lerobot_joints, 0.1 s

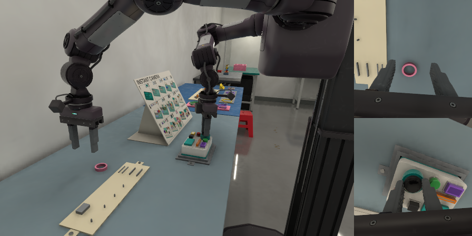R joints 80 19 -110 116 -73 -19 162, 302 -32 79, 1 0 -100, -41 91 0, 28. L joints 93 29 -124 59 -62 19 33, 604 288 107, 0 -1 -100, 100 0 0, 56. Torso joints 751. Base. Camera 178 774 391, 27 -91 -31, -95 -30 3
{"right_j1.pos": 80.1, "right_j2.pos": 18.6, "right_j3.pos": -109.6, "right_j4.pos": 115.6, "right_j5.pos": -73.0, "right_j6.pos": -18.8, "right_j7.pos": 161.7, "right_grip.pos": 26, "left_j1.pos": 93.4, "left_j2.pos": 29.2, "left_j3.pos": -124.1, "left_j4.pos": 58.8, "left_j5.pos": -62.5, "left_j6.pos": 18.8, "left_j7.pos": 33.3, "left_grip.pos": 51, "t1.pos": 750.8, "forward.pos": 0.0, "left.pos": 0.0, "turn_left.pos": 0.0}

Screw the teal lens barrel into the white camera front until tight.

{"right_j1.pos": 80.0, "right_j2.pos": 18.8, "right_j3.pos": -109.6, "right_j4.pos": 115.6, "right_j5.pos": -73.1, "right_j6.pos": -18.8, "right_j7.pos": 162.4, "right_grip.pos": 39, "left_j1.pos": 93.4, "left_j2.pos": 29.1, "left_j3.pos": -124.1, "left_j4.pos": 58.8, "left_j5.pos": -62.5, "left_j6.pos": 18.8, "left_j7.pos": 33.3, "left_grip.pos": 51, "t1.pos": 750.8, "forward.pos": 0.0, "left.pos": -0.1, "turn_left.pos": 0.0}
